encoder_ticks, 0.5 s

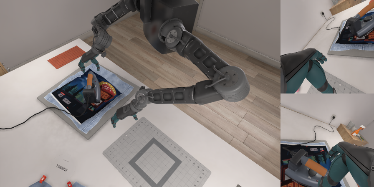R joints 53 22 -71 119 21 -112 88, 445 -19 219, 0 -1 -100, 96 -27 0, 70, tips 15 4 125, 21 89 125, 4 89 125, -12 90 122. L joints 36 101 -74 139 29 -34 60, 351 345 143, -1 1 -100, -98 21 1, 96, tips 15 11 123, 22 -104 124, 4 -105 125, -12 -106 122. Torso joints 454. Base. Camera 466 851 986, -23 -59 -77, -93 36 1
2651,2294,1239,3405,2290,770,3049,70,15,4,125,21,89,125,4,89,125,-12,90,122,2457,3200,1210,3628,2381,1666,2733,96,15,11,123,22,-104,124,4,-105,125,-12,-106,122,454,0,0,2048

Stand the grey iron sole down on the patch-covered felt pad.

2877,2368,1138,3537,2541,743,3233,70,15,5,125,21,89,126,4,89,125,-12,90,122,2457,3199,1209,3627,2380,1666,2733,95,15,11,123,21,-105,124,4,-105,125,-12,-106,122,454,0,0,2048
